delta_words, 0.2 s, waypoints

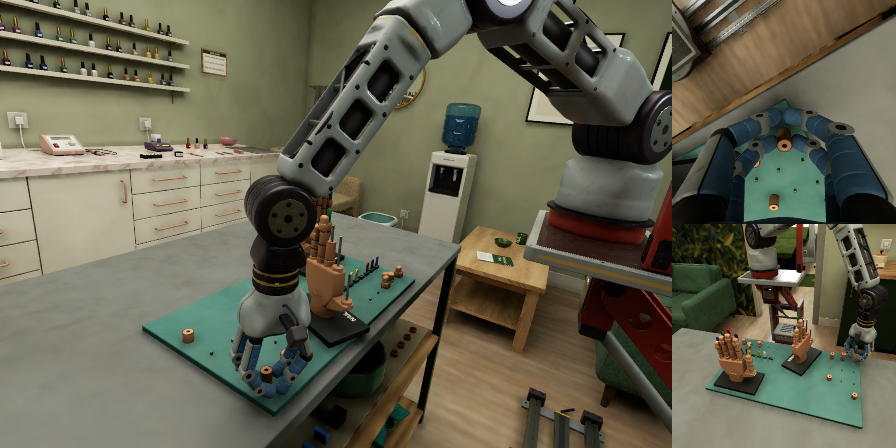R -58 370 420, 0 100 0, -87 0 -49, 0, tips 18 -9 144, 18 7 143, -18 15 146, -18 -15 146. Camera 412, 3 30 95, 100 -9 0

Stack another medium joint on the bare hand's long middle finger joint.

R right 5 up 25 away 12 open 13t500495502i500508503m500500501r500500501
